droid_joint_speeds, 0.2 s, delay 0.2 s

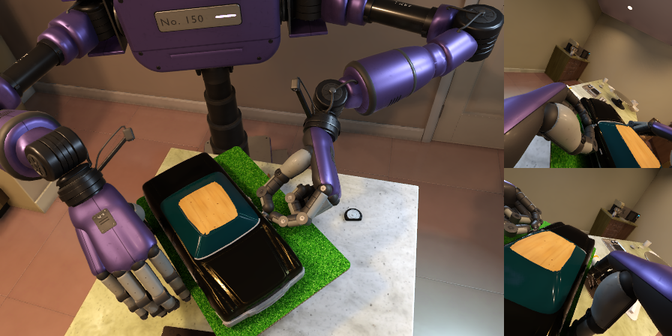R joints 93 31 -76 88 -101 66 -149, 865 -80 143, -10 14 -98, 86 50 -1, 168, tips 29 -12 217, 37 182 218, 7 183 219, -22 184 213, -49 181 180. L joints 93 60 -94 130 18 -51 156, 800 177 202, 46 -80 -39, -86 -51 3, 0, tips 28 -64 196, 32 -95 198, 12 -78 113, -18 -74 100, -38 -72 92. Torso joints 417. Camera 1324 197 971, -66 -6 -75, 2 100 -9

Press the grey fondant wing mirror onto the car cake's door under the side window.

[0.00, 0.00, 0.00, 0.00, 0.00, 0.00, 0.00, 0.00, -0.001, 0.011, 0.003, 0.000, 0.000, 0.000, 0.000, 0.000, 0.000, 0.000, 0.000, 0.000, 0.000, 0.000, 0.000, -0.01, -0.03, 0.01, -0.02, -0.01, -0.01, 0.01, 1.00, 0.000, 0.000, 0.000, 0.000, 0.000, 0.000, 0.000, 0.000, 0.000, 0.000, 0.000, 0.000, 0.000, 0.000, 0.000, 0.000]
